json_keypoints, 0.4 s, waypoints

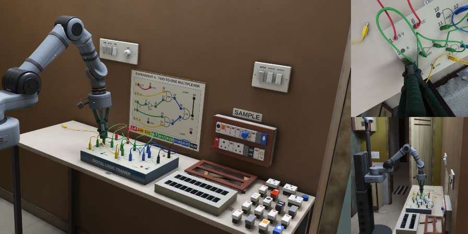R 586 -78 89, 4 -13 -99, 19 -97 13, 6. Base. Camera -688 -1132 682, 84 46 -28, 49 -87 7
{"arm": {"points": [581.3, -63.2, 208.4, 583.7, -65.7, 87.8, 588.7, -91.0, 91.2]}, "base": [0.0, 0.0, 0.000]}

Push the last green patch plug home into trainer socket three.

{"arm": {"points": [583.3, -63.8, 206.5, 582.3, -57.9, 84.8, 590.2, -98.4, 89.9]}, "base": [0.0, -0.1, 0.000]}
